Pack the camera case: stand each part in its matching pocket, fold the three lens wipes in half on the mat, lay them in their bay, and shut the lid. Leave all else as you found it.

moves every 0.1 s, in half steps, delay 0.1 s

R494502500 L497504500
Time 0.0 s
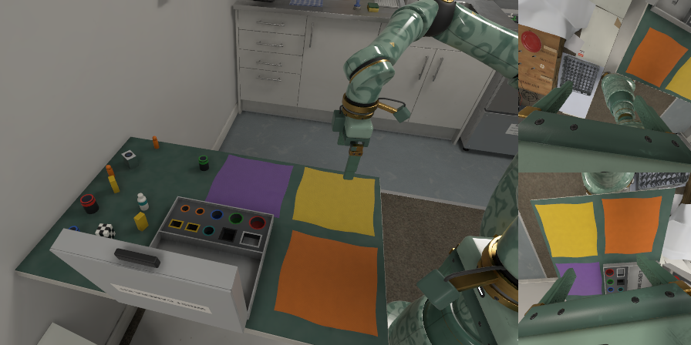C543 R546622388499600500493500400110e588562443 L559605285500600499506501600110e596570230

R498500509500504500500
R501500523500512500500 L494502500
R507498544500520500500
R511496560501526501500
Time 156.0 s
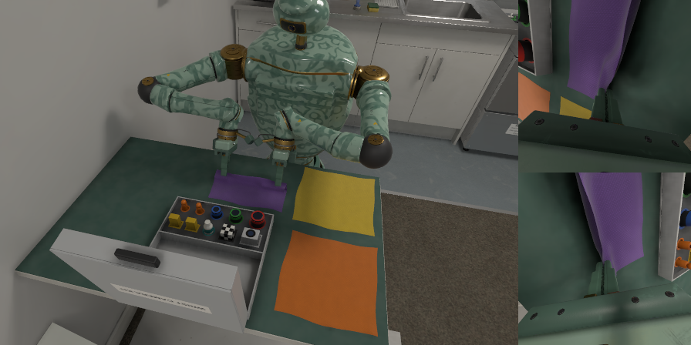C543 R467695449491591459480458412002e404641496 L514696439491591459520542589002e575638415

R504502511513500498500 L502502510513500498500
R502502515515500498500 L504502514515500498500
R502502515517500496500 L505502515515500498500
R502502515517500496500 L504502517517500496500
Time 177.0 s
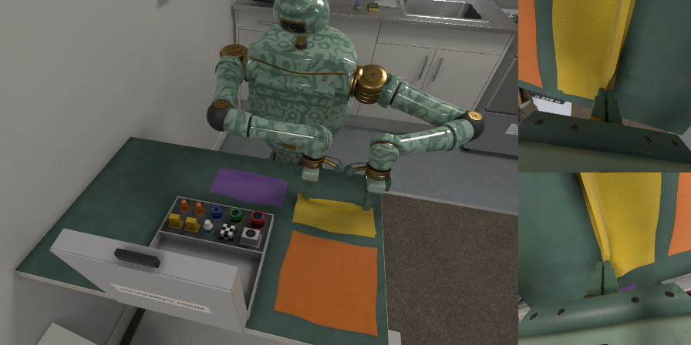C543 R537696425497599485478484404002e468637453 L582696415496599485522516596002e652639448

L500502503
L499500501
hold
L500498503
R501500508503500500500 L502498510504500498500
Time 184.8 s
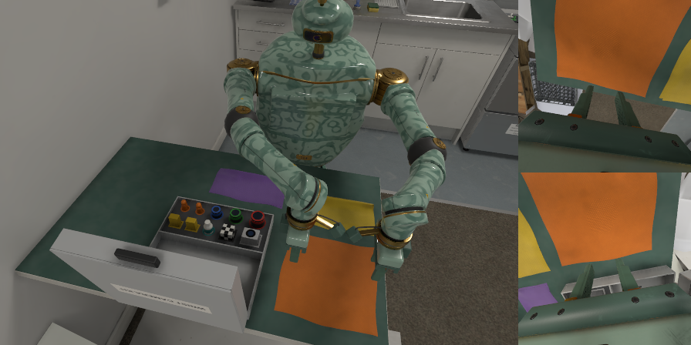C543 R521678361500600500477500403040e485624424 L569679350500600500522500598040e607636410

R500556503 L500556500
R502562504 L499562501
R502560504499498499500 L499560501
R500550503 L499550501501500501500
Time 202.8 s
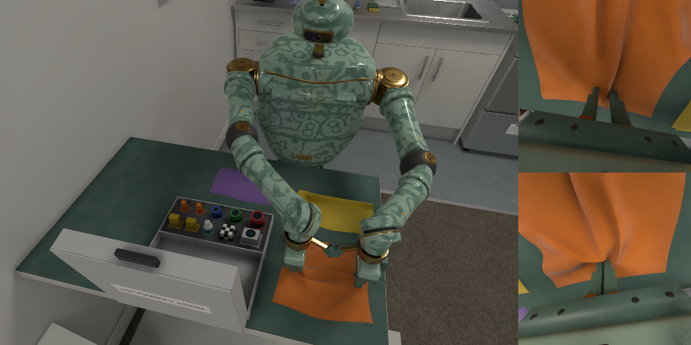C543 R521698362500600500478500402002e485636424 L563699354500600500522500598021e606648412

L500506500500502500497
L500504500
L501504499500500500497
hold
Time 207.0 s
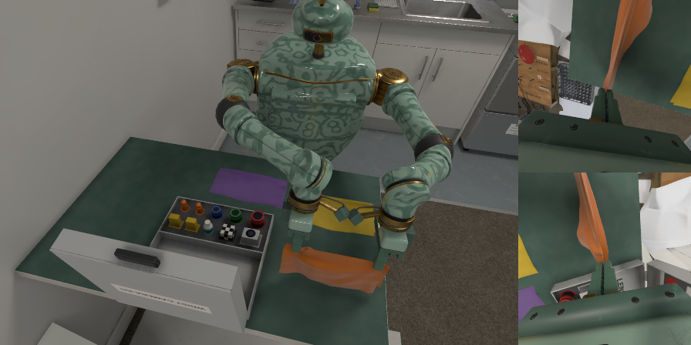C543 R520665356496598480479479405002e480617425 L565666345496598480521521595002e611634410

hold
hold
hold
hold
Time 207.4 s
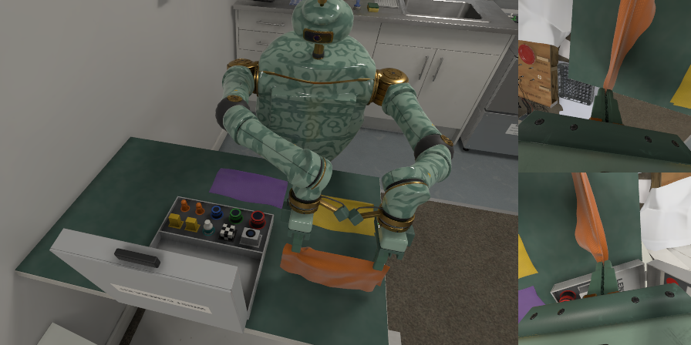C543 R520665356496598480479480404002e480617425 L565666345496598480521521595002e611634410

hold
hold
hold
hold
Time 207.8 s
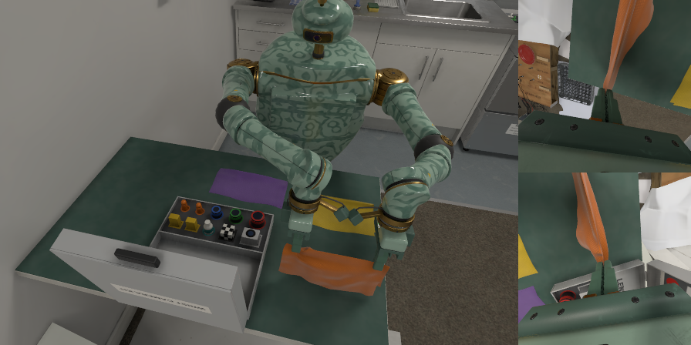C543 R520665356496598480479480404002e480617425 L565666345496598480521521595002e611634410

hold
hold
hold
hold
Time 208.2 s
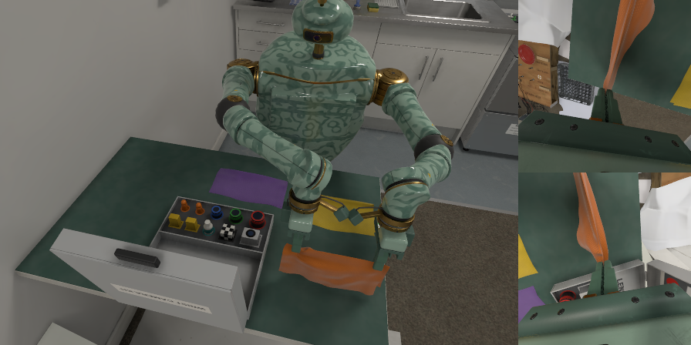C543 R520666356496598480479480404002e480617425 L565666345496598480521521595002e611634410

hold
hold
hold
hold
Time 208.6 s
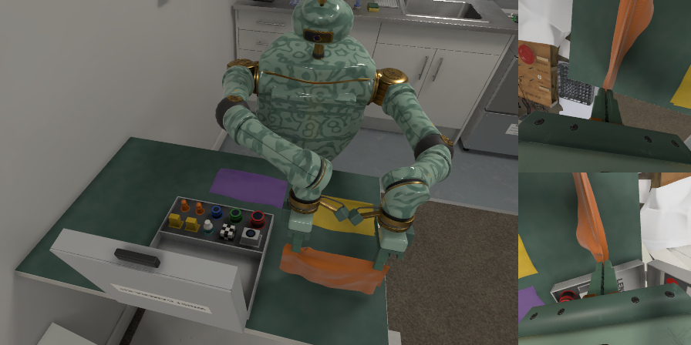C543 R520666356496598480479480404002e480617425 L565666345496598480521521595002e611634410

hold
hold
hold
hold
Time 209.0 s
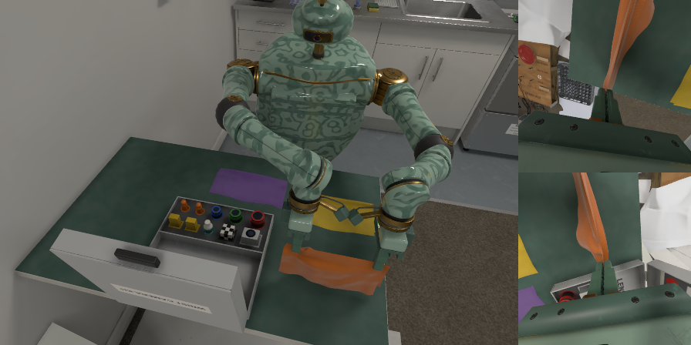C543 R520666356496598480479480404002e480617425 L565666345496598480521521595002e611634410

hold
hold
R502502507499500501500 L502502507
R504506514 L504506514497500500500
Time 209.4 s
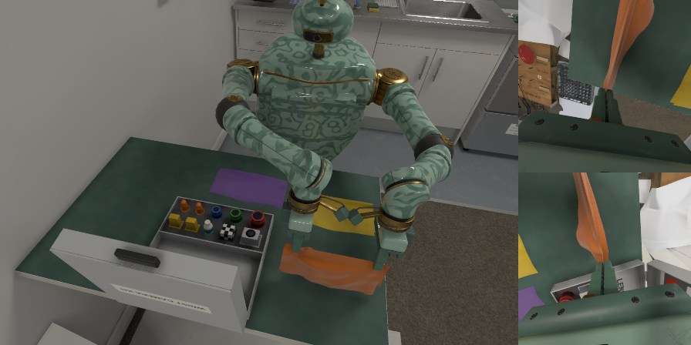C543 R520666356496598480479479405002e480617425 L565666345496598480521521595002e611634410

R503512521496500502500 L506512521496500502500
R503514527494500500500 L507514525496500502500
R506516529494502500500 L506516527496500502500
R506518529496502502500 L506516527496500502500
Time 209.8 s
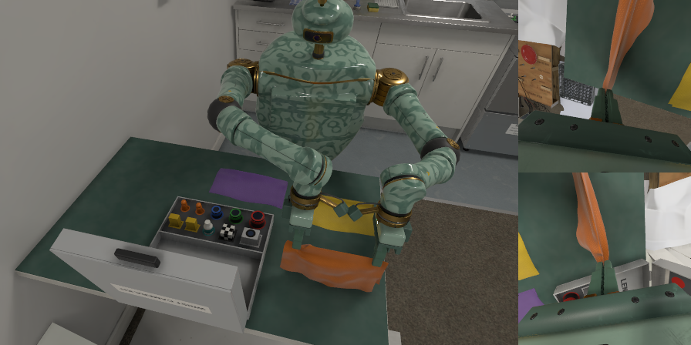C543 R521668360495597477479476405002e474617425 L566669350495597477521524595002e617637412

R506518527496500502500 L507518528496502502500
R506520527 L509520526497502500500
R506520527497500500500 L507520525497500500500
R504520525496500502500 L506520524494500500500
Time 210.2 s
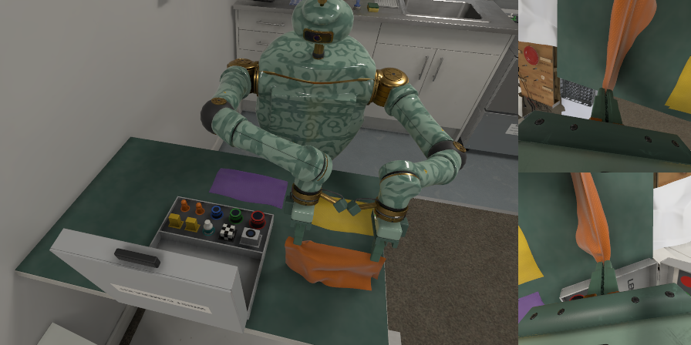C543 R523673366494596474478473406002e470619426 L568673356494596474522527594002e624641414

R504520525496500502500e486518501 L506522524
R506522527496500502500 L506522524497500500500
R504522525496500502500 L506522524496500502500
R504522525496500502500 L507520525496498502500
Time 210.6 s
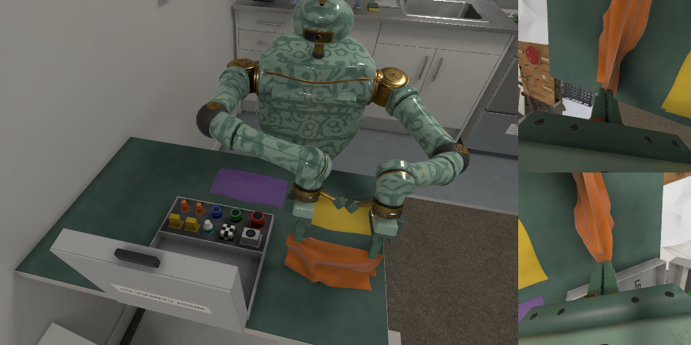C543 R524678371493595470479469407002e466622426 L569678361494595470522530593002e629645416

R504522525496500502500 L507520525496500502500
R504522525 L507522525496500499500
R504520525497500500500 L506522524497500500500
R504520525496500502500 L506520524497500500500
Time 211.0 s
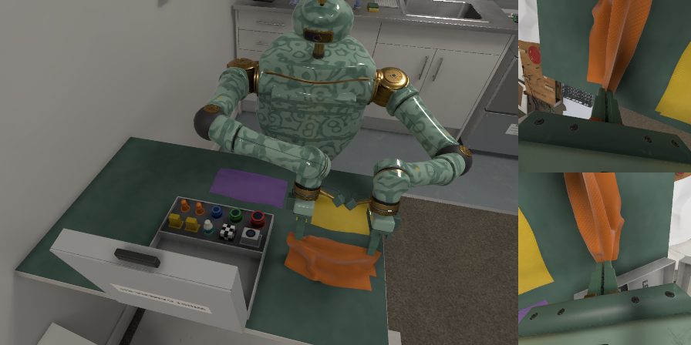C543 R525683376492594468479467408002e464625426 L570683366493594467521534592002e634649419

R504520525 L506520527497500500500
R506522527 L506522527497500500500
R506522527497500500500 L507522525
R505522528 L507520525
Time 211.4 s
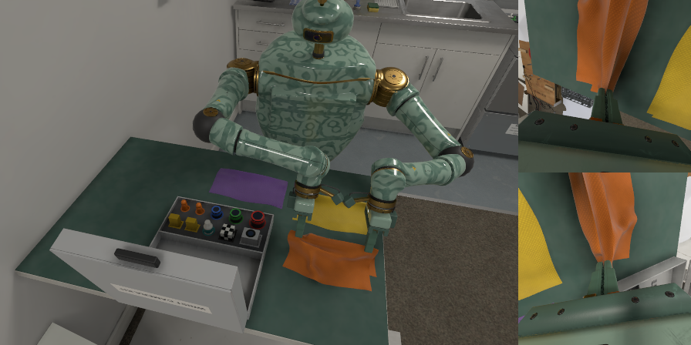C543 R526688382492594466479465409002e464627426 L571688371492593465521536591002e638652422

R505520528 L506520527497500500500
R504520525 L506520527
R504520525499500501500 L507522525
R504520525 L506520524
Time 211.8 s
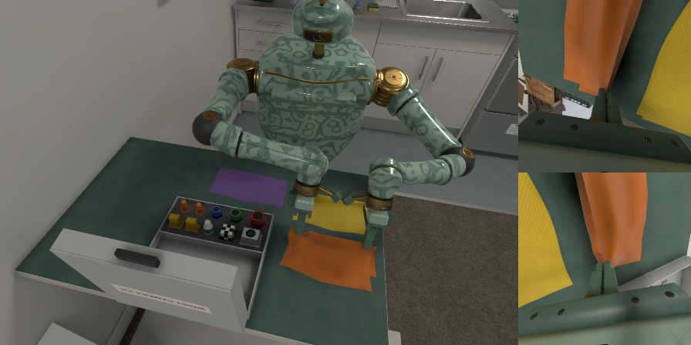C543 R527692387492593465479464409002e463629426 L573693377492593464521537591002e642655426

R504516522497500500500 L506516521497500500500
R504512517 L505512515
hold
hold
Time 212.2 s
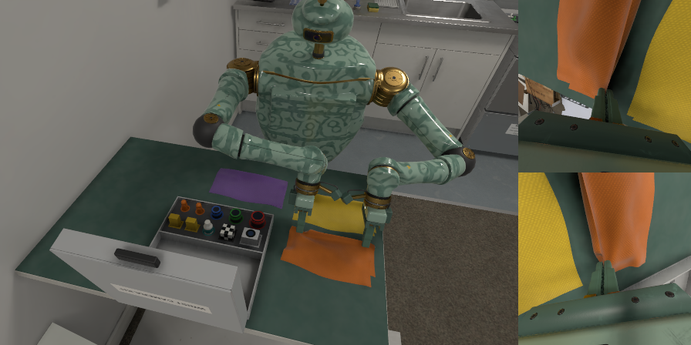C543 R528696391492593463479462410002e463631426 L574696381492593463521538590002e644657428

L500500500
hold
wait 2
R497490492 L498488490
R495478482501500501500 L495476482
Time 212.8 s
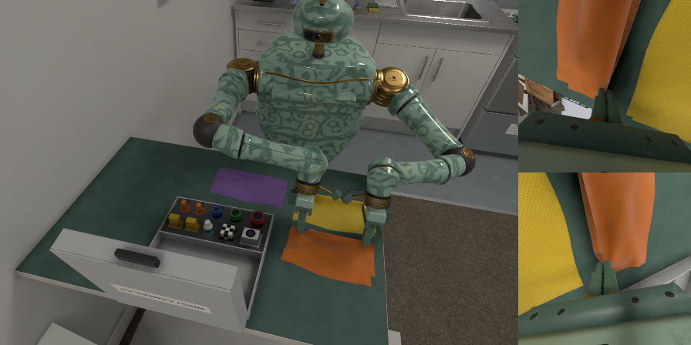C543 R528696391492593463479462410002e463631426 L574696381492593463521538590002e644657428

R493464472 L493464472503500500500
R492452466 L491452465
R491448462501500499500 L491448462
R490448459 L491448462501498499500
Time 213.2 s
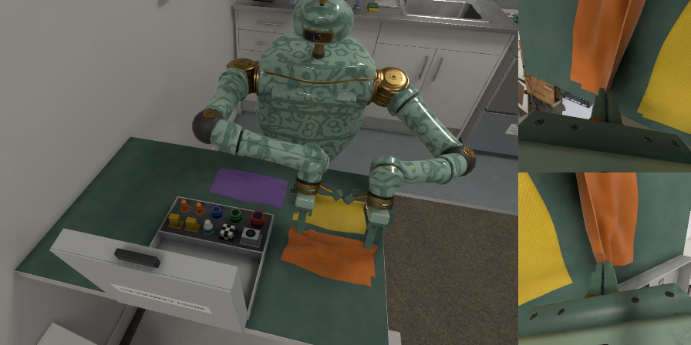C543 R527689385491593464480463409002e463627426 L572689375492593465521536591002e641653424

R492450461503500500500 L491448462
R492450461 L491448462
R492450461 L491448462501500501500
R490450459500500500500 L489450461
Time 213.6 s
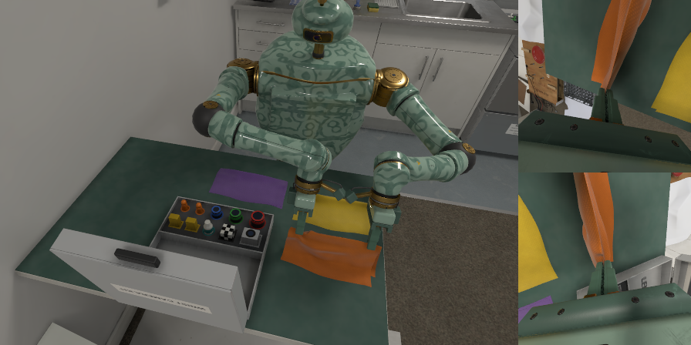C543 R525678377492594466480465408002e464621426 L570678366493594465521535591002e635646419

R490454457 L489454458
R490458454497500500500 L487458454497500500500
R488464447493500502500 L488464450493500502500
R487470443489500504500 L488470444489500501500
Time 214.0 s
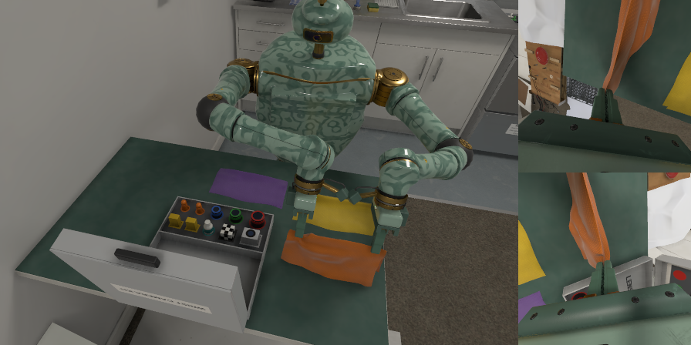C543 R523668367492594466480465408002e467616426 L568668357492594466521534592002e628640415

R487478443487500502500 L488478441487500502500
R486484440487500502500 L485482439486500504500
R486494437486500504500 L485494439485500502500
R485502439486500504500 L486502440485500502500
